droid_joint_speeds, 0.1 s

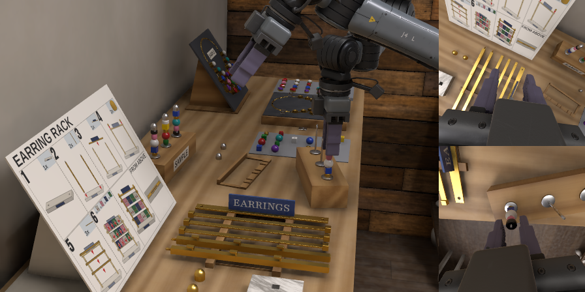R joints 5 -8 -69 83 25 -93 37, 235 151 130, 0 0 -100, 13 -99 0, 25. L joints -14 0 4 134 13 -85 -8, 430 302 327, 57 8 -82, 14 -99 0, 40. Torso joints 700. Base. Camera 364 1515 655, 8 -93 -36, -100 -9 1

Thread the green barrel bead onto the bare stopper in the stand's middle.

[0.05, 0.29, 0.05, 0.54, 0.07, -0.32, 0.01, 0.73, -0.01, 0.01, -0.01, 0.01, 0.00, 0.00, 0.02, 0.57, -0.001, 0.000, 0.000, 0.00]
